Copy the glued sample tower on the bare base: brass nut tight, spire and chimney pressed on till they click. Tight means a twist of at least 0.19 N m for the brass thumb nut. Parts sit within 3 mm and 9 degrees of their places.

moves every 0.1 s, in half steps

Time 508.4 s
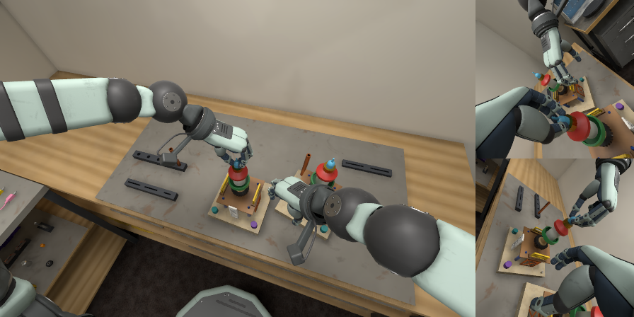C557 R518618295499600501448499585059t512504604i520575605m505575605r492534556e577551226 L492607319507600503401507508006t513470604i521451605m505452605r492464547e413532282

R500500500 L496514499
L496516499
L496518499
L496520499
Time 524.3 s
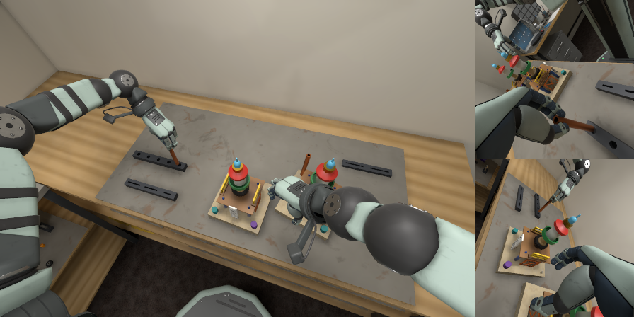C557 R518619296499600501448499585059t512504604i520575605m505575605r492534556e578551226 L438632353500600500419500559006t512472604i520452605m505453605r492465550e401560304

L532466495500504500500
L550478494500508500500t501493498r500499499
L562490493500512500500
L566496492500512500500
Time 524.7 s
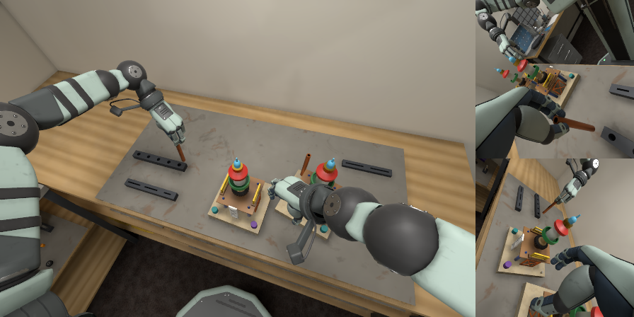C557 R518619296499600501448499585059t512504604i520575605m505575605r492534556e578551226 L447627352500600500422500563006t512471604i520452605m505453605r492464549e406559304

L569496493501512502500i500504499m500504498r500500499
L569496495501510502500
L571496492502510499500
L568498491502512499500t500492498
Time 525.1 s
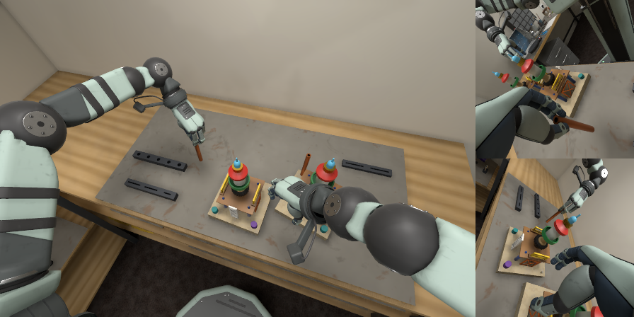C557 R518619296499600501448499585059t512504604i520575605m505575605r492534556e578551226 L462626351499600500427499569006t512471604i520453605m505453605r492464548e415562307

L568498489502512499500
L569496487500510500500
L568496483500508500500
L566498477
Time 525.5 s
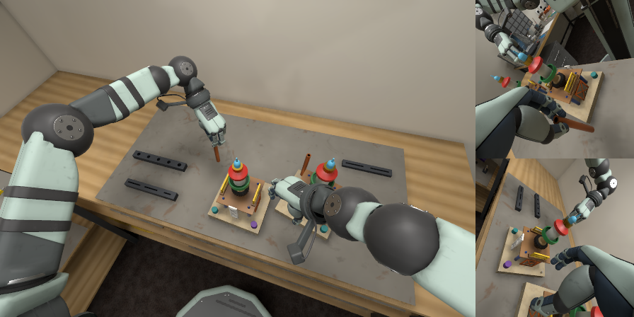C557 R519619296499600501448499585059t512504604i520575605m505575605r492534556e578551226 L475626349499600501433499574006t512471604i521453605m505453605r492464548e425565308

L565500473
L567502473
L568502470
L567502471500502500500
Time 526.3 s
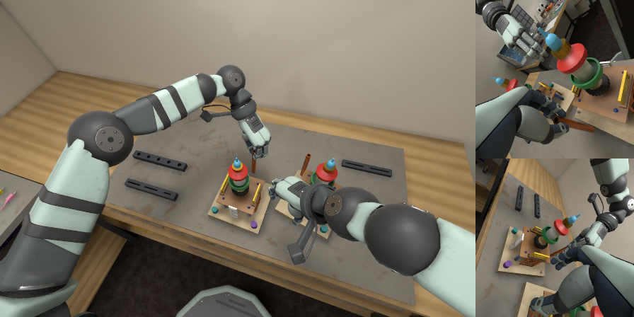C557 R519619295499600501448499585059t512504604i520575605m505575605r492534556e578551226 L505627337499600501434499575006t512471604i521453605m505453605r492464548e442568305

L556502472
L548504470t502492497r500499499
L527508471
L509510473
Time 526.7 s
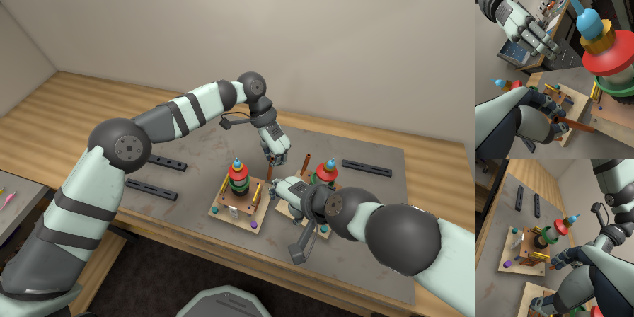C557 R519619295499600501448499585059t512504604i520575605m505575605r492534556e578551226 L515628332499600501434499575006t512471604i521453605m505453605r492463547e448569303

L498510478
L495510481
L493508483
L496504487
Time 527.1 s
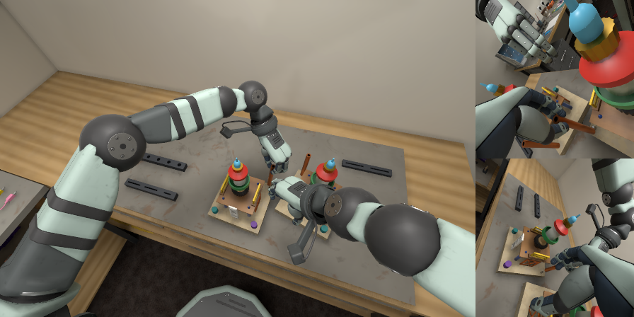C557 R519619295499600501448499585059t512504604i520575605m505575605r492534556e578551226 L515630328499600501434499575006t513471604i521453605m505453605r492463547e447566302

L498500492
hold
hold
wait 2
L495500497
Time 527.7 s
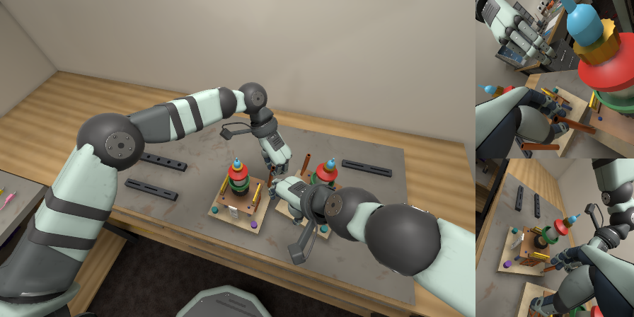C557 R519619295499600501448499585059t512504604i520575605m505575605r492534556e578551226 L515630327499600501434499575006t513471604i521453605m505453605r492463547e447566302

L493500498
hold
hold
hold
L497498497499500498500
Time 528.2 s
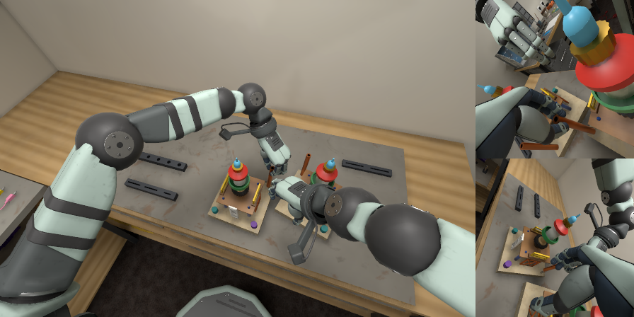C557 R519619295499600501448499585059t512504604i520575605m505575605r492534556e578551226 L515631327499600501434499575006t513471604i521453605m505453605r492463547e447565302

L495498497499500496500
L493500498498500494500
L493504498498500494500
L495506497496500495500t500493498
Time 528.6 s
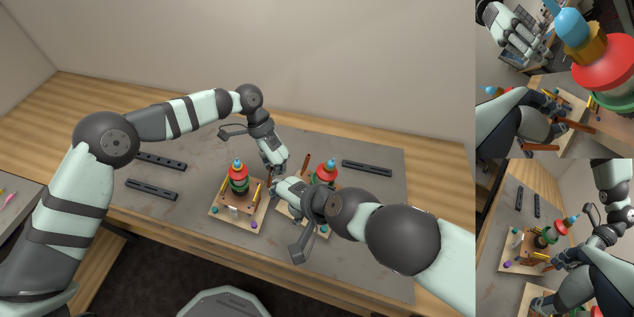C557 R519619295499600501448499585059t512504604i520575605m505575605r492534556e578551226 L514631327502600500434502575005t513471604i521453605m505453605r492463547e445565303

L495506497496500495500
hold
hold
hold
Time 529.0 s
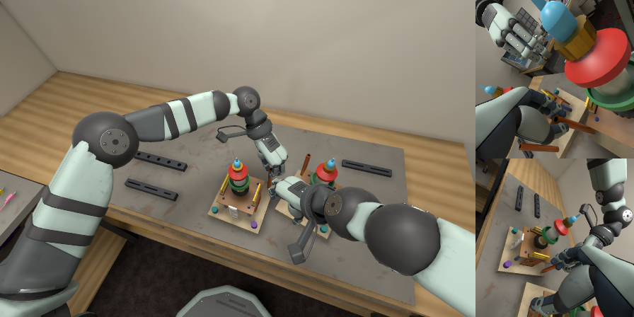C557 R519619295499600501448499585059t512504604i520575605m505575605r492534556e578551226 L514632327505600498434505575006t512471604i521453605m505453605r492463547e444566304

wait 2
L499498496
hold
L499500498
hold
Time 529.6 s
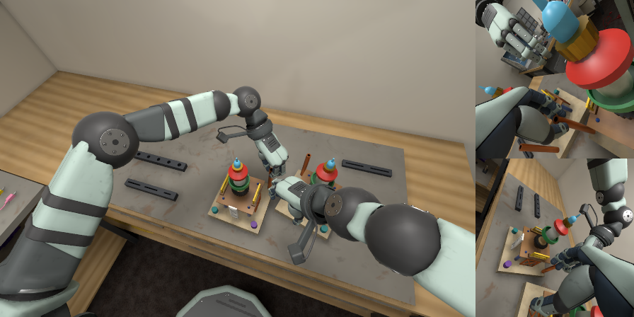C557 R519619295499600501448499585059t512504604i520575605m505575605r492534556e578551226 L514632327505600498434504575006t512471604i521453605m505453605r492463547e444566304

hold
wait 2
L497500497t501490497i498506498m499506497
L497502497t501489497
L498502499t501488496
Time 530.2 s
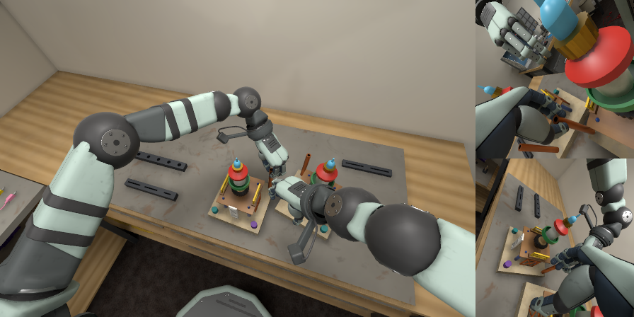C557 R519619295499600501448499585059t512504604i520575605m505575605r492534556e578551226 L514632327505600498434504575005t512471604i520453605m505453605r492463547e444567304

L498502499m500506497
L497502497
L497502497
L497502497
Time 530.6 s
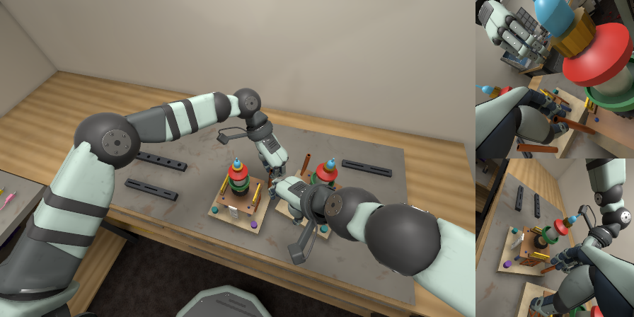C557 R519619295499600501448499585059t512504604i520575605m505575605r492534556e578551226 L514633327505600498434504575005t512470604i520453605m505453605r492463547e444567304

L497502497
hold
hold
hold
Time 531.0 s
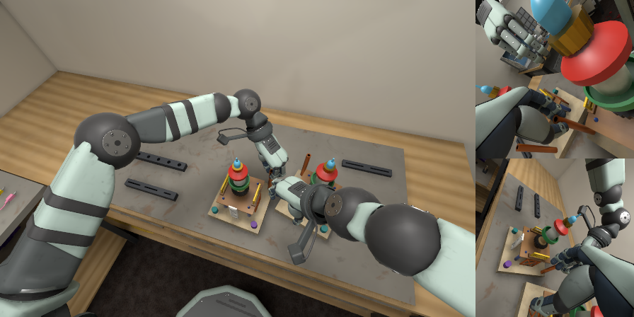C557 R519619295499600501448499585059t512504604i520575605m505575605r492534556e578551226 L514634326505600498434504575005t512470604i520453605m505453605r492463547e444567304

L496500499t502487495i498507497m500507496
Lt502485495i498508497m500508496
L496502501
L498502501
L498502499
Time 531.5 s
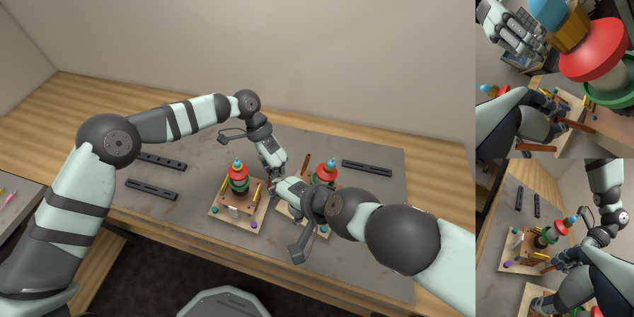C557 R519619295499600501448499585059t512504604i520575605m505575605r492534556e578551226 L514634327505600498434505575005t512470604i520453605m505453605r492463547e444568304

L497502497
L497502497
L498502499
hold
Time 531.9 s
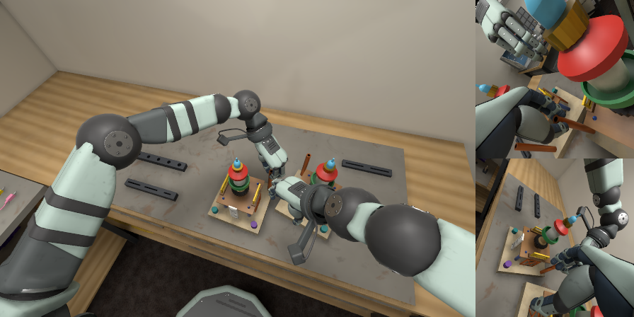C557 R519619295499600501448499585059t512504604i520575605m505575605r492534556e578551226 L514635327505600498434505575005t512470604i520453605m505453605r492463547e444568304

hold
hold
L498502499t501484494i498509497
L498504499t501483493i498510496m499509495
L498506499t501482493
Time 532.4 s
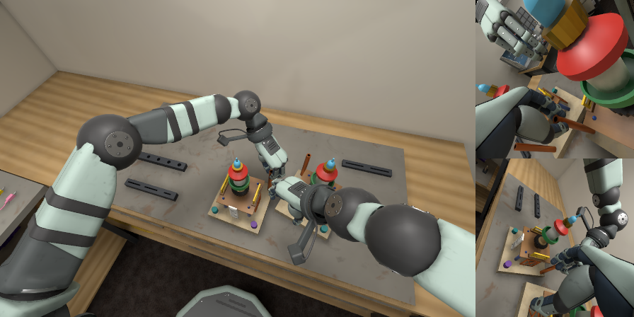C557 R519619295499600501448499585059t512504604i520575605m505575605r492534556e578551226 L514635327505600498434505575004t512470604i520453605m505453605r492463547e445568304

L496508499
L496508499
L496510499
L496512499
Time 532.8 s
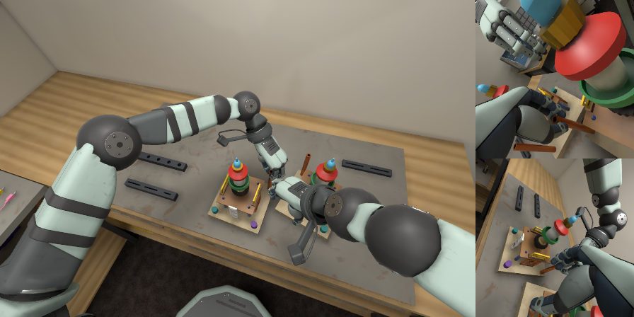C557 R519619295499600501448499585059t512504604i520575605m505575605r492534556e578551226 L514635327505600498434505575004t512470604i520454605m505453604r492463547e444568304

L498512499
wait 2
L496512499t502481492
L496514499t502480492i498510496m500509496
hold
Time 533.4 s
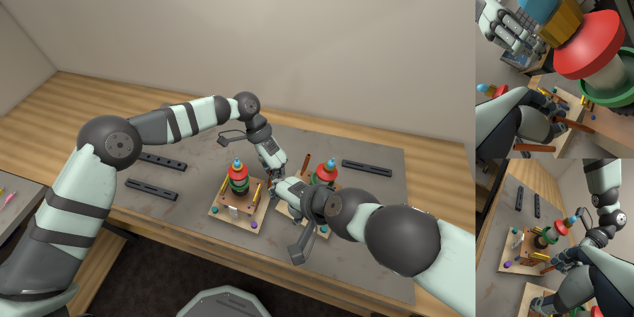C557 R519619295499600501448499585059t512504604i520575605m505575605r492534556e578551226 L514636327505600498434505575004t512470604i520454605m505454604r492463547e445568304

L496514499
L496516499
L496518499
hold
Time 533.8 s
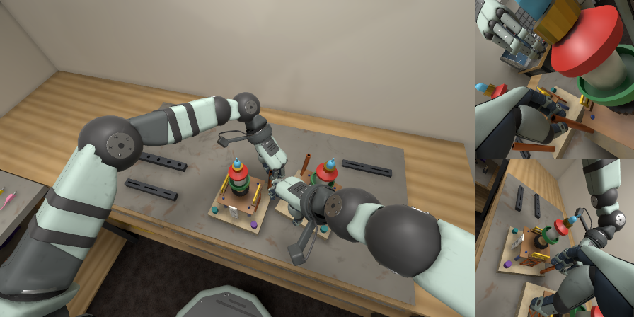C557 R519619295499600501448499585059t512504604i520575605m505575605r492534556e578551226 L514636327505600498434505575003t510470604i520453605m505454604r492463547e445569304

hold
L494510500t505480492i497511495
hold
Lt506481492m500508497
L496508499t506483493i498511496m500507497
L495506497
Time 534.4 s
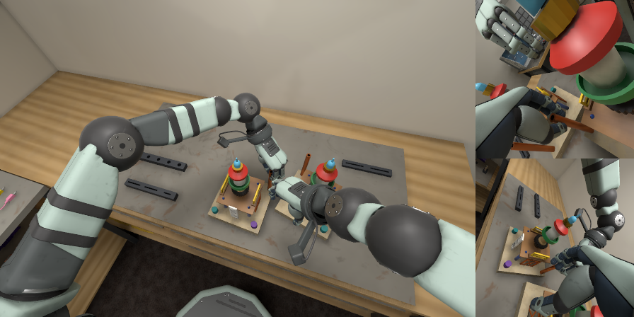C557 R519619295499600501448499585059t512504604i520575605m505575605r492534556e578551226 L515637327505600498434505575003t510469604i520452605m505454604r492463547e445569304

L495506497t505484494i498510496m499507497
L495504497t505485494i498511495
L495502497m500506498
L497500497
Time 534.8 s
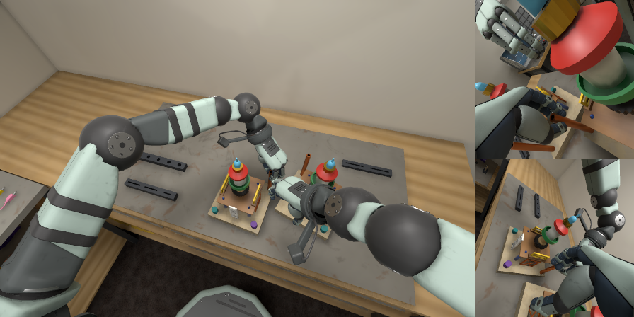C557 R519619295499600501448499585059t512504604i520575605m505575605r492534556e578551226 L515637327505600498434505575003t511469603i521453605m505455604r492463547e445569304

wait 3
L495500495
L495498495t505485495m499504498
L495496497
hold
L497496497
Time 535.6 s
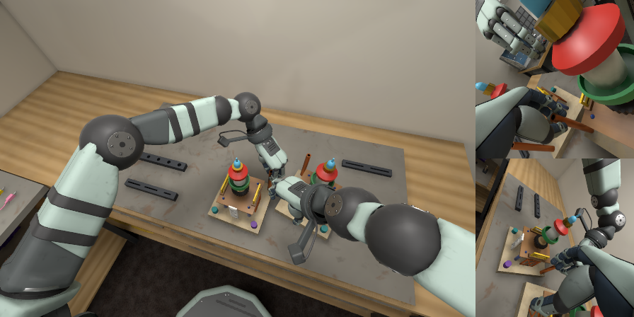C557 R519619295499600501448499585059t512504604i520575605m505575605r492534556e578551226 L515636327505600498434504575003t511469604i522453605m504455604r492463547e445569304

hold
Lt506485494
hold
Lt505489496i497508497m500503499
Lt502496499i499503499m500501500
Lt499500500i500499500m500499500
L495498497t500501500
Li500499500m500499500
Lt501501500i500499500m500499500
Lt501502500i500497500m500497500
Lt501505500i500494500m500492500r500501502
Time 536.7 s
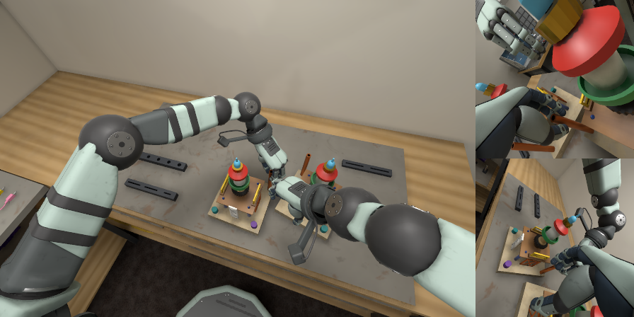C557 R519619295499600501448499585059t512504604i520575605m505575605r492534556e578551226 L514636327505600498434504575008t511472604i522451605m504452605r492463547e445568304

Lt501505500i499495500m501491500r500502505
Lt501502500m501494500r500502505
Li499499500m501498500r500502506
Lt501503500i499496500m500497500
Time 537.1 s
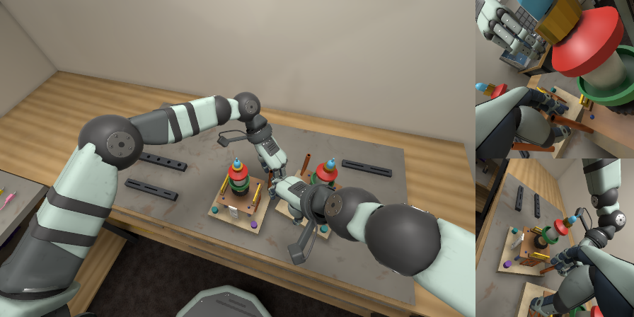C557 R519619295499600501448499585059t512504604i520575605m505575605r492534556e578551226 L514636327505600498434504575018t512476604i521446605m505444605r492466553e445568304

Lt501505500i499495500m500496500
Lr500500501
Lr500500501
Li500499500
hold
L498498499
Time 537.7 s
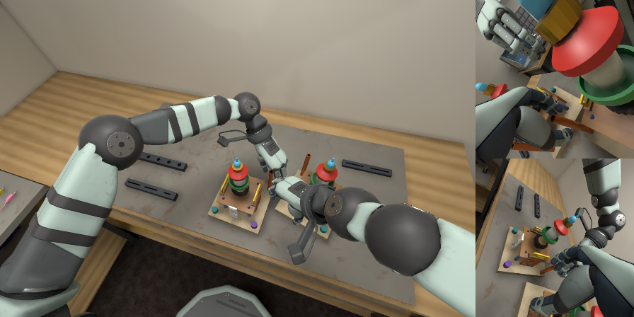C557 R519619295499600501448499585059t512504604i520575605m505575605r492534556e578551226 L514636327505600498434504575028t513481604i520441605m505440605r492466555e445568304

L498494499
L498488499
L498480499
L497476497
